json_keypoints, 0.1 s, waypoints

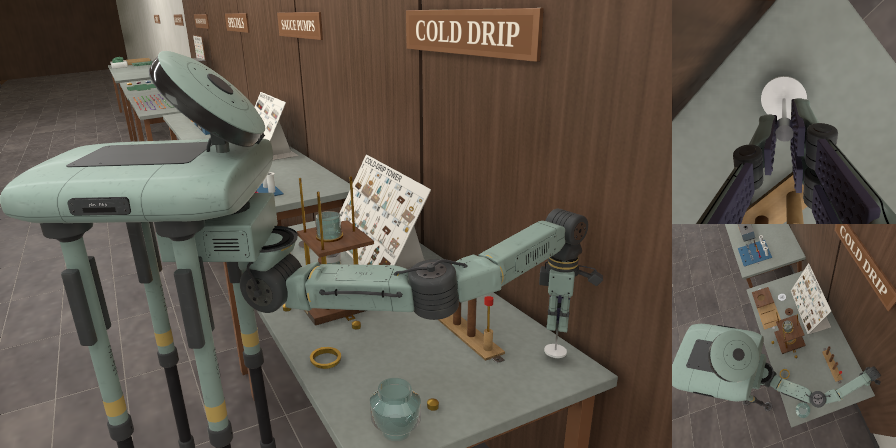R 875 121 105, 1 0 -100, -25 -97 0, 11. Base. Camera 547 -1070 854, -14 92 -38, 99 13 -7
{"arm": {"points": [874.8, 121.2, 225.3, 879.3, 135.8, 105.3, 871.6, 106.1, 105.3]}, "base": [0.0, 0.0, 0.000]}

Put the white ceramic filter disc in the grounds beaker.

{"arm": {"points": [857.4, 109.3, 299.2, 861.3, 121.5, 179.2, 854.7, 96.3, 179.3]}, "base": [-0.5, -0.8, 0.000]}
